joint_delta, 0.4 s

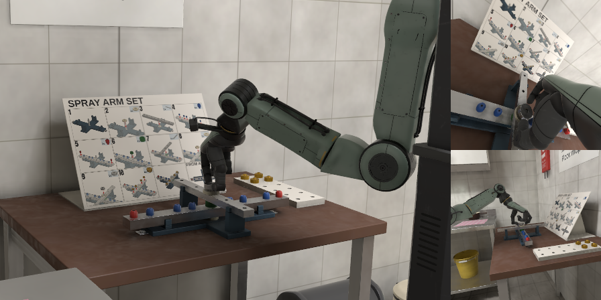R joints -34 -2 116 -28 -89 45, 491 181 84, 0 0 -100, 96 -28 0, 25, tips 22 26 129, 22 87 130, 8 53 87, -14 48 78. Torso joints 753. Base. Camera -860 998 487, 83 -52 -19, -53 -85 3

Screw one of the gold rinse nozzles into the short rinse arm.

R560520508518491456499t500501500i500499500m500500501r500501502 B500500500
